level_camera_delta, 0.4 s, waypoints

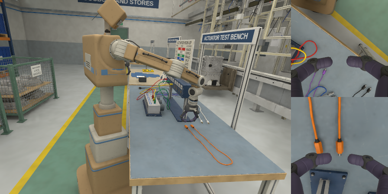R 321 500 997, -3 99 13, -98 -1 -20, 25, tips 0 -21 130, 0 21 131. L -183 311 1606, 0 100 0, -72 0 69, 22, tips 0 19 130, 0 -19 131. Base. Camera 550, 2 32 95, 100 -5 0

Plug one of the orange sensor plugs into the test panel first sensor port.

R500516503501498496501t500500500i500499500 L500500500500500500500t500500500i500499500 B500500500
